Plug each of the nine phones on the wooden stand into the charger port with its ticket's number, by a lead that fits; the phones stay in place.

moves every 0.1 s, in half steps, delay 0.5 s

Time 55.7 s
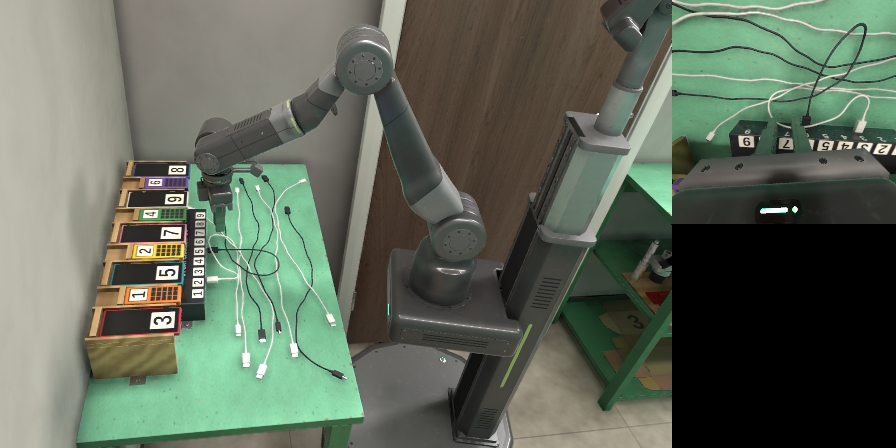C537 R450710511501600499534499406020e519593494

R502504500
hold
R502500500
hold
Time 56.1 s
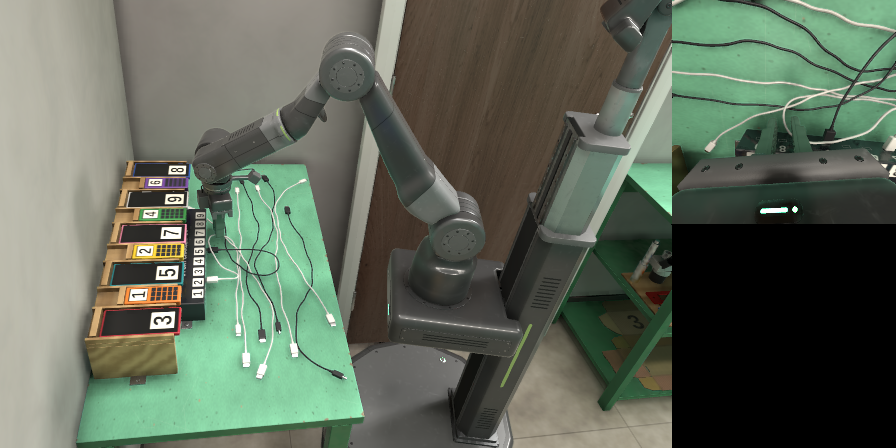C537 R449720515501600500537500407020e513598496

hold
hold
R511476502500490500500
R521454502500478500500
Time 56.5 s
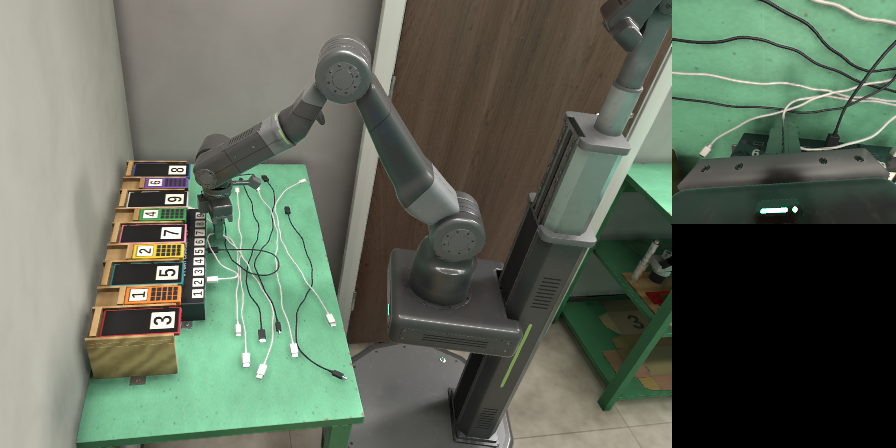C537 R449722515500600500537500407001e512599496

R533448503500466500500
R540458504500456500500
R544474503500446500500
R546488503500438500500
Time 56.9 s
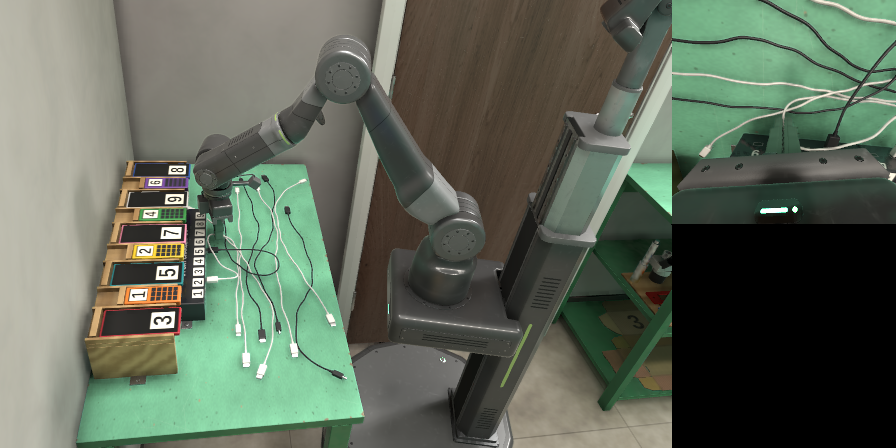C537 R449722515500600500538500407001e512599496

R548496505500434500500
R548500505500434500500
R544506503500436500500
R541512500500436500500
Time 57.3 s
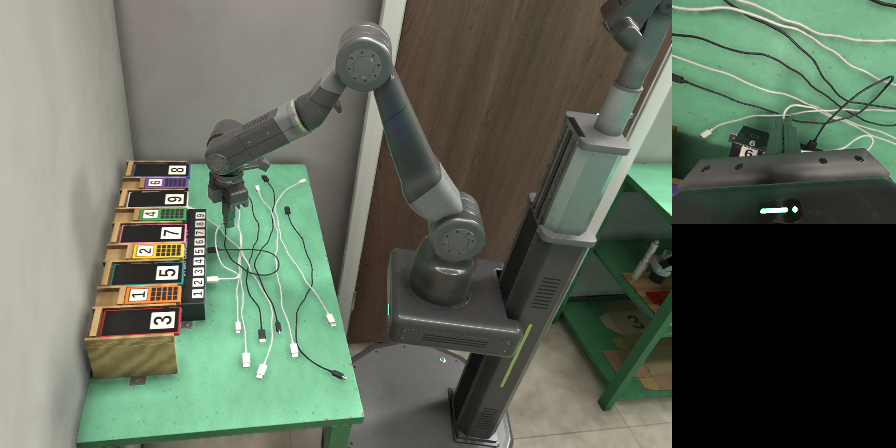C537 R456712516500600500562500422001e521592496

R537520501500436500500
R533528501502436500500
R529530500502442500500
R522526498500450500519
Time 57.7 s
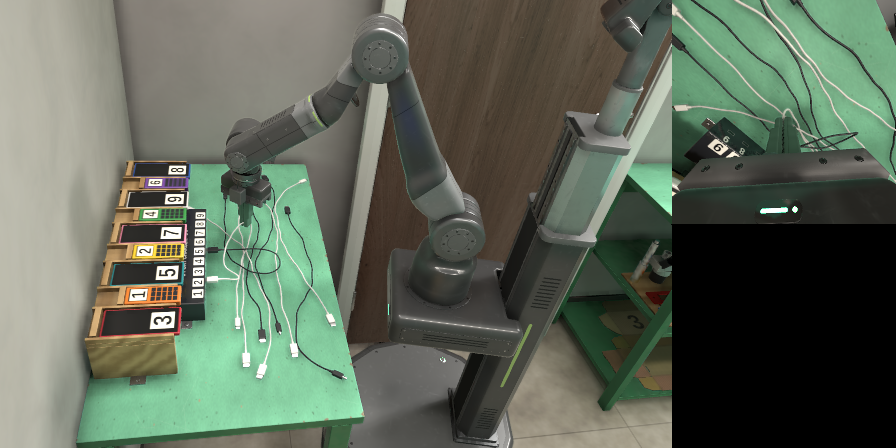C537 R466712517500600500592500461001e528588496

R512514500500470500500
R506504501
R502500500
hold
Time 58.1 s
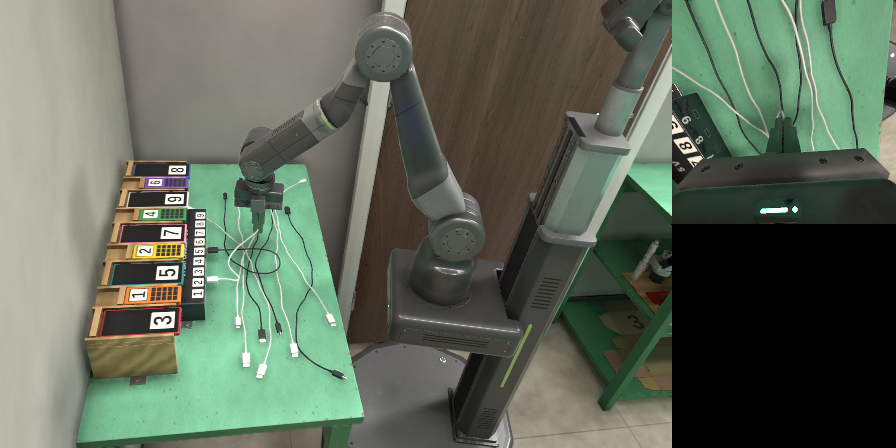C537 R473717517500600500600500508001e529587497

hold
hold
hold
hold
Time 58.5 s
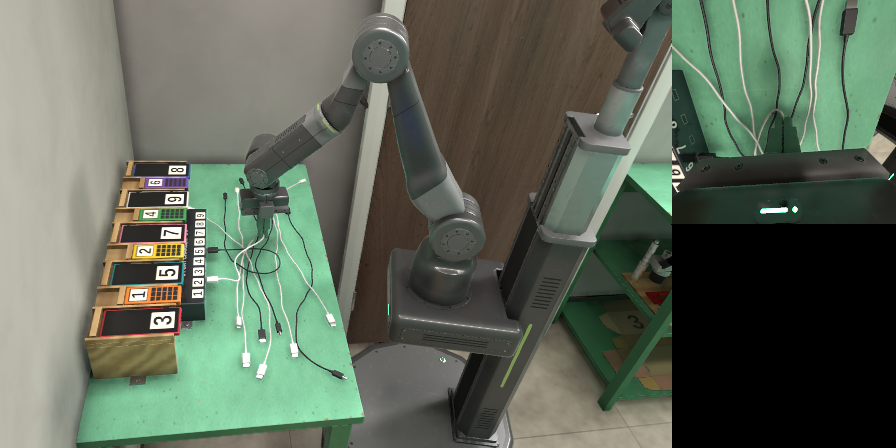C537 R476720517500600500597500526011e528588497

hold
hold
hold
R502470500
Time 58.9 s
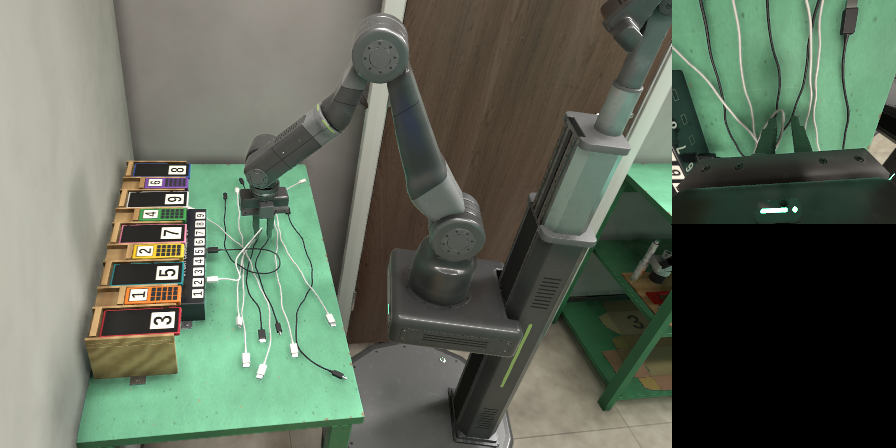C537 R476720517500600500597500526020e528588497

R502442500500502500500
R497420496500504500500
R490418490500510500500
R482442483500532500500
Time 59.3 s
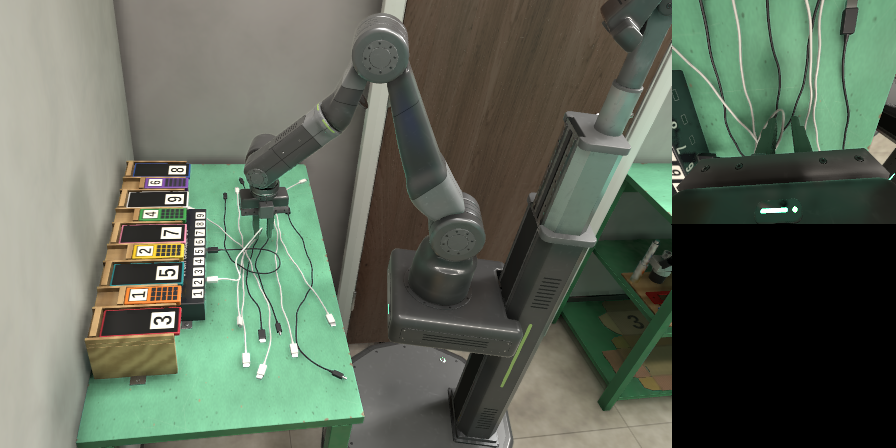C537 R476720517500600500597500525020e528588497

R475476479500554500500
R469496476500564500500
R464502473500566500500
R463502471498566500500
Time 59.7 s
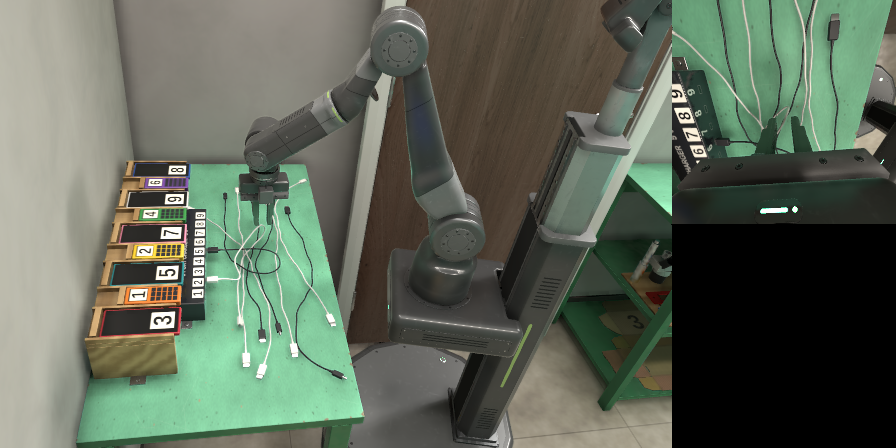C537 R475707517500600500597500523020e535583496

R463502471498566500500
R463504471500566500500
R463506471500566500505
R466512472500566500500
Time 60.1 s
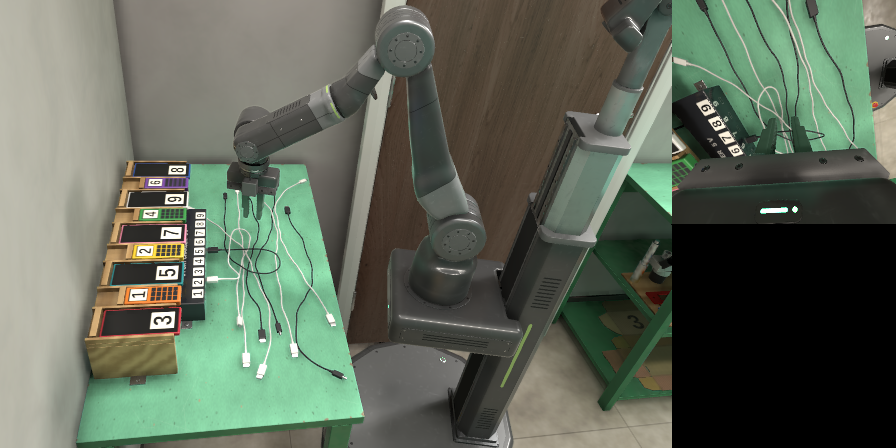C537 R469702512500600500599500483020e537582494

R469516476500566500500
R469524480500568502500
R472528481500564502500
R474532485500552500500
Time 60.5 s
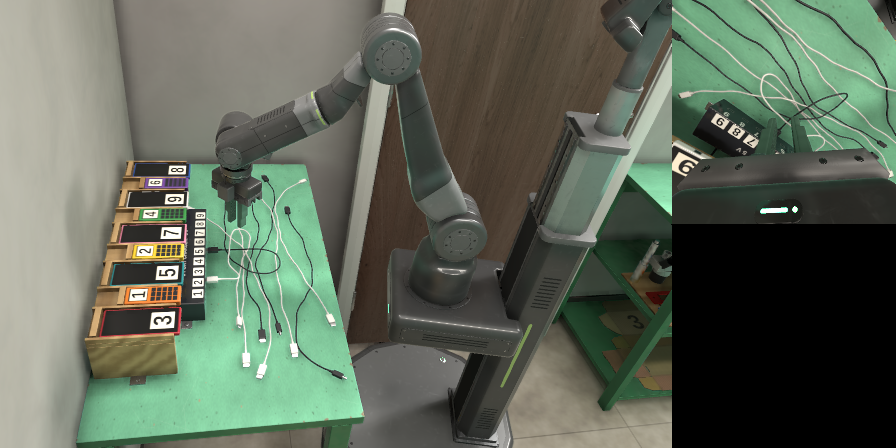C537 R460703505500600500578500438020e531585491

R482530489498536500500
R491518496498518502500
R500504498500506502500
hold
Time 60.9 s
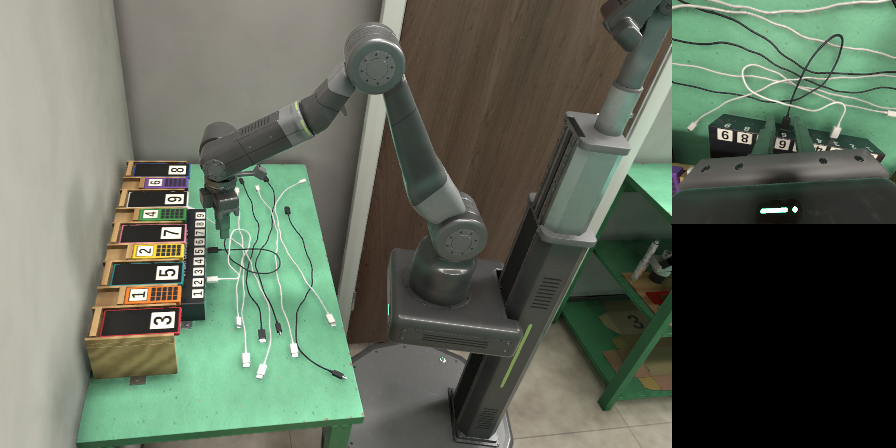C537 R453708500500600500539500408025e525590489

hold
hold
hold
hold
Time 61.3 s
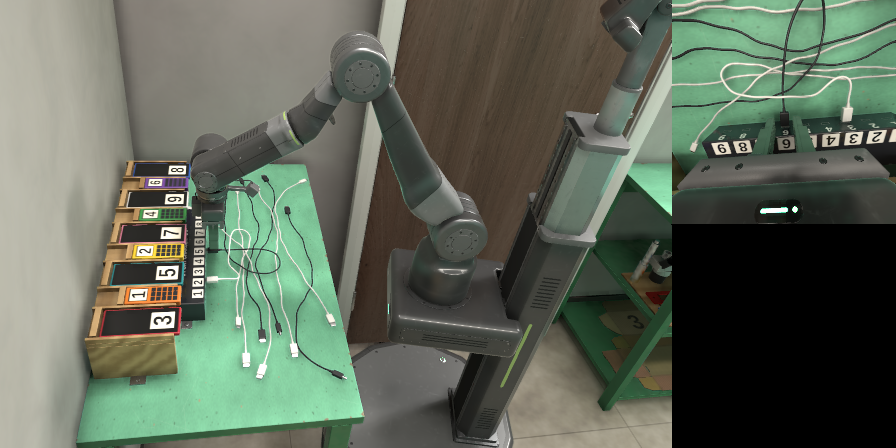C537 R449713498500600500517500401025e519594487

hold
hold
R500510502
R500520500
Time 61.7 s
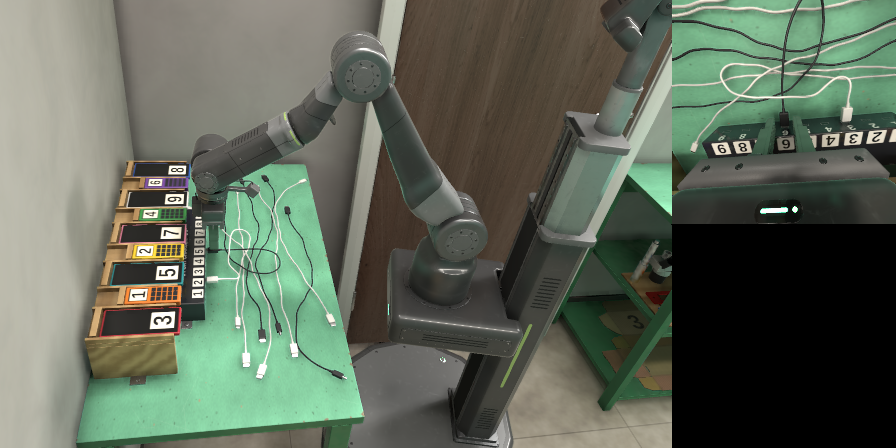C537 R449713498500600500517500401025e519594487

R500524500
R500522500
R500512500
hold
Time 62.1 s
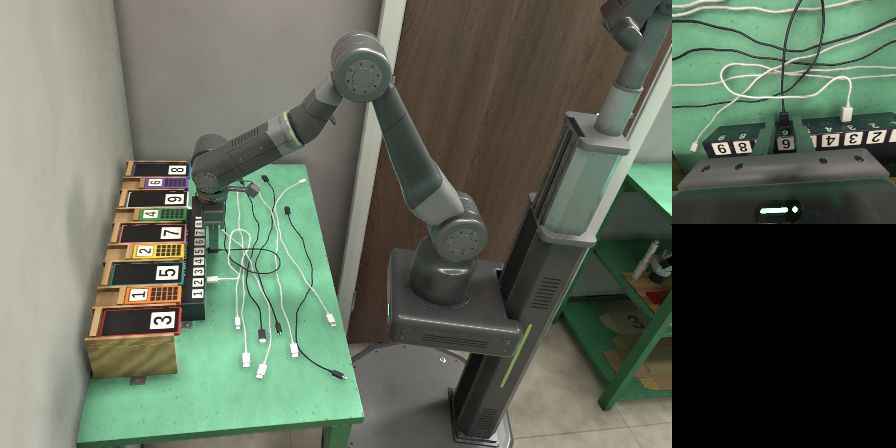C537 R449713498500600500517500401025e519594487

hold
R502500500500498498475
hold
R502498502500500500500
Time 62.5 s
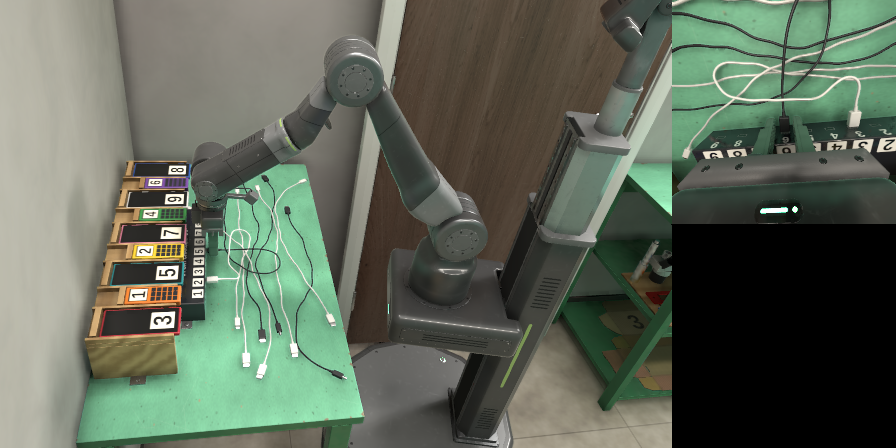C537 R449718498500600500517500401025e516596487

hold
hold
hold
hold
hold
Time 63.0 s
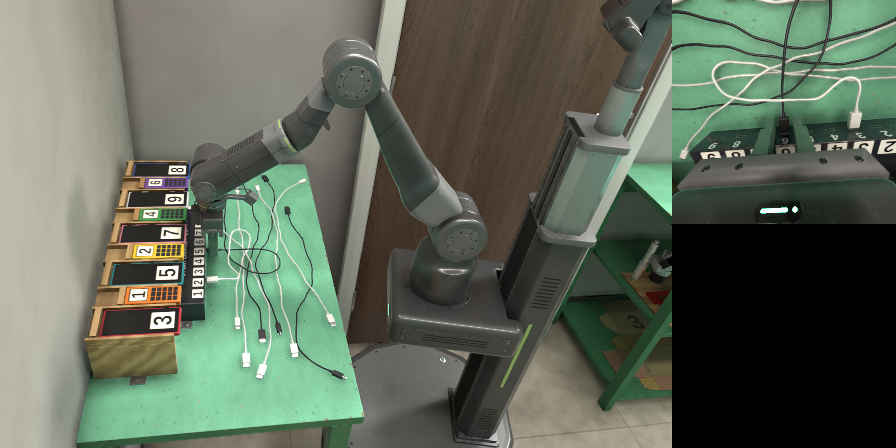C537 R449718498501600500518500402023e515596487

R494498499498500502500
R485498499499500504500
R477498497499500506500
R473498495500500508500
R475498497
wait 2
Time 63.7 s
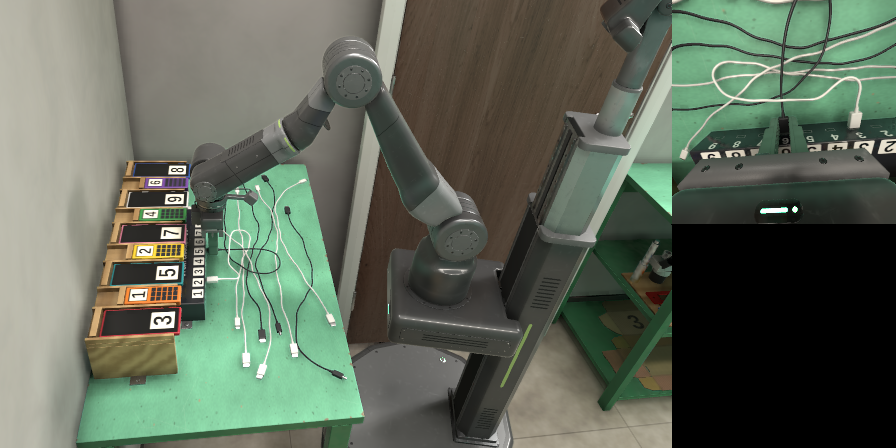C537 R449718498500600500518500402014e515596487

R490498500501502506500
R500498502500502502511
R502498502500500500500
hold
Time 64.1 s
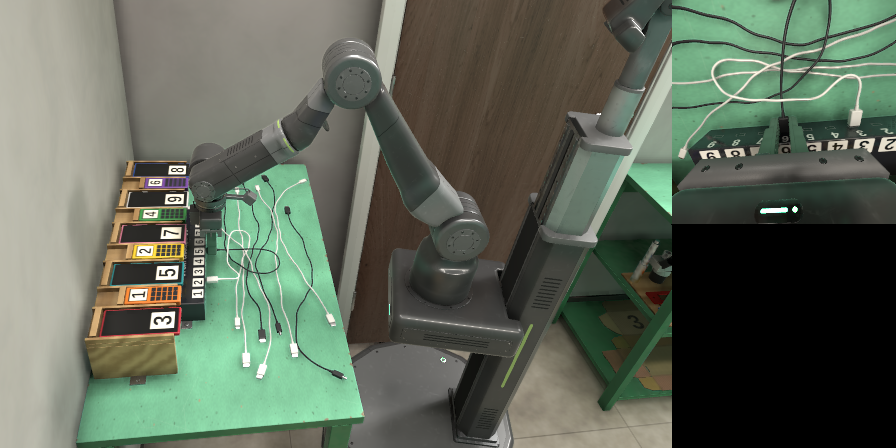C537 R448718498500600499518499402014e514597487

hold
hold
hold
hold
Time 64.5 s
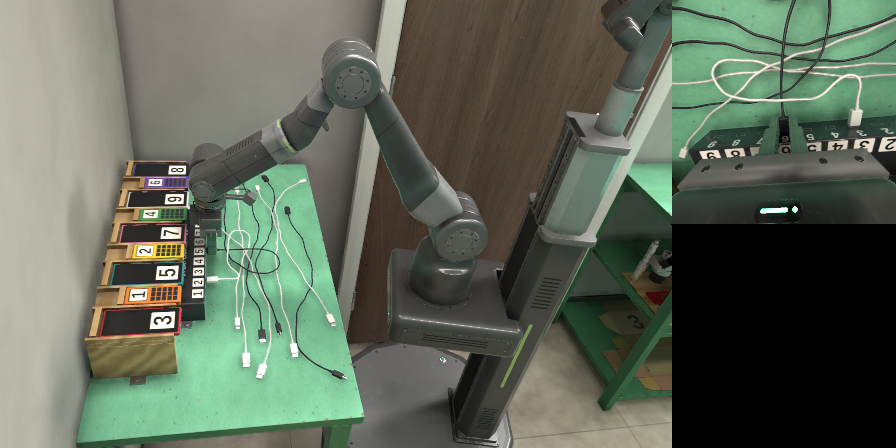C537 R448718498501600500517499402014e515597487

hold
hold
R510478500
R517458494
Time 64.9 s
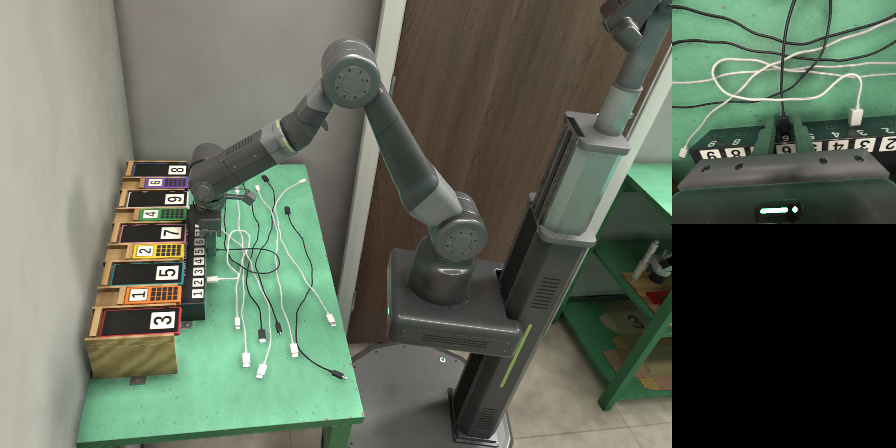C537 R448718498500600500518500402025e515597487

R521458461
R521472424
R519486402
R515498403
R508508429
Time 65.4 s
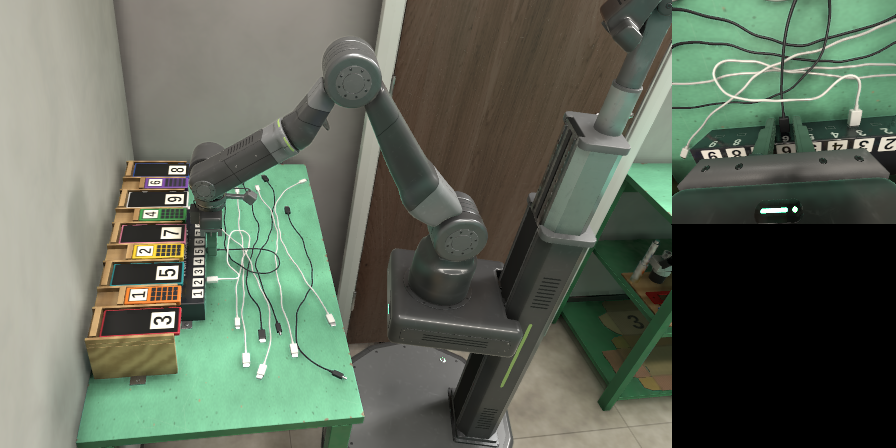C537 R449717498500600500517500402025e516596487

R504514458
R501510484
R501502496
hold
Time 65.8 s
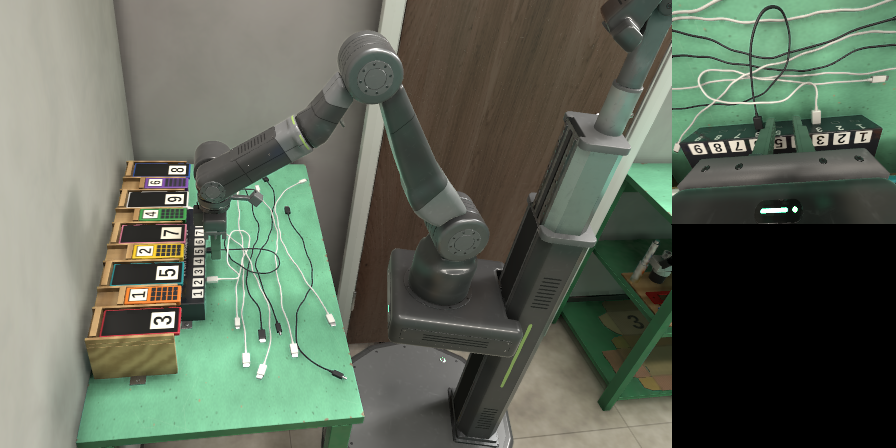C537 R453711484500600500517500402025e523591481

hold
R500510502
R498520502500502500500
R498524500
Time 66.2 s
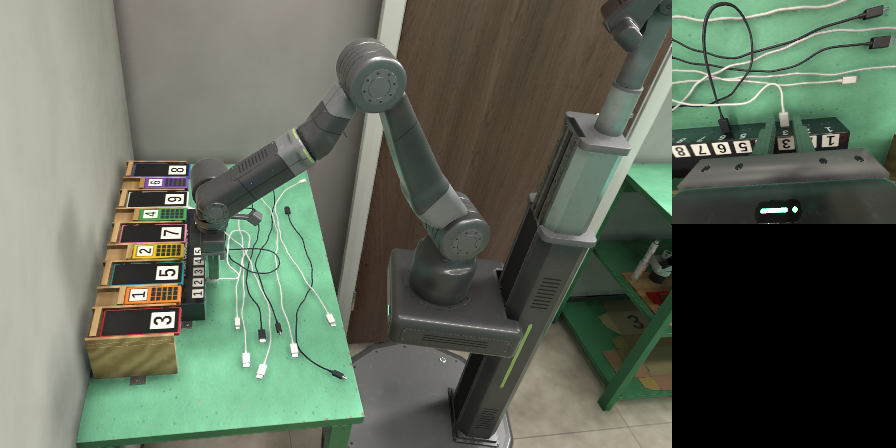C537 R454713473500600500517500402025e523592476

R500522500
hold
hold
R500498500
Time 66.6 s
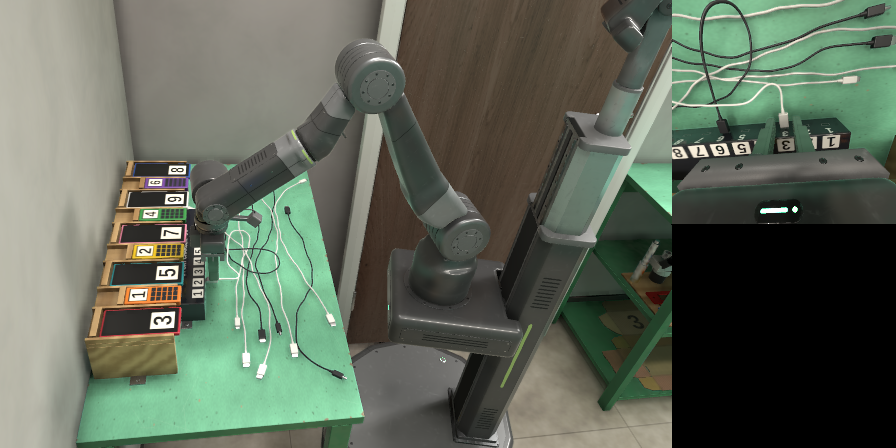C537 R454714473500600500517500402025e522593476

R500500500500500500476
hold
R502498502
hold
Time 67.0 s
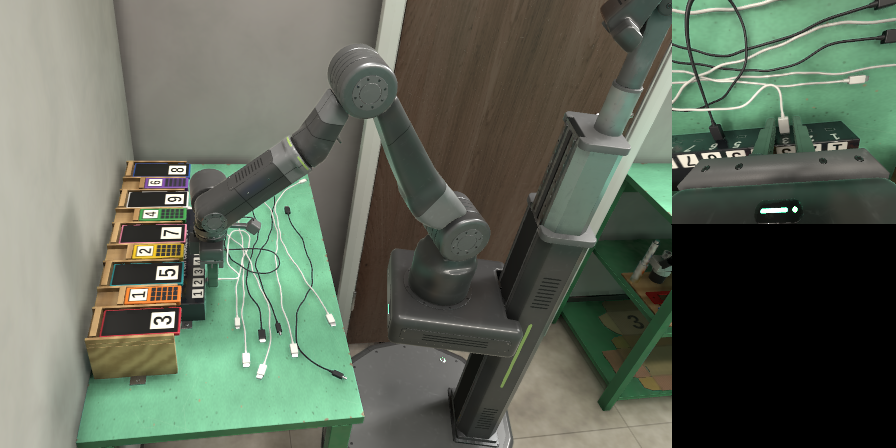C537 R453718473500600500517500401025e519595475

hold
hold
hold
hold
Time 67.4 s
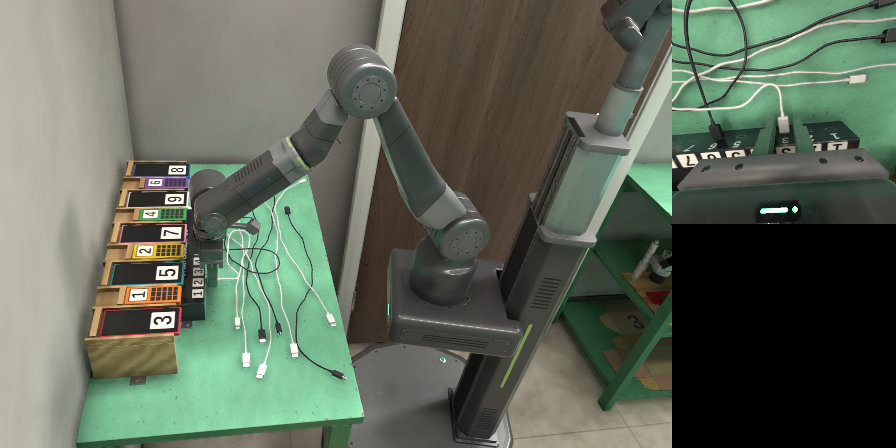C537 R453718473500600500517500401025e519595475

R492498500500500502500
R483498497501500506500
R475498497500500508500
R473498495498500509500
R471498496
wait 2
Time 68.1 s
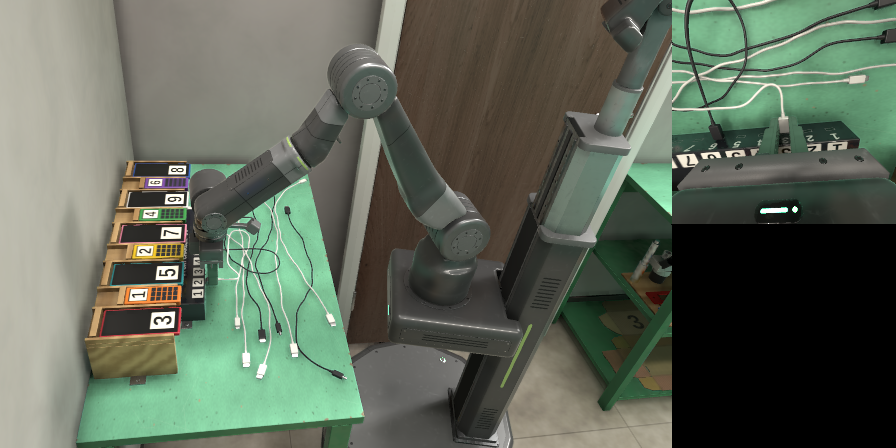C537 R453718473501600500517500401013e519595475

R471500498493500507500
R471500498491500506500
R471500496502502512500
R470500494513502516500
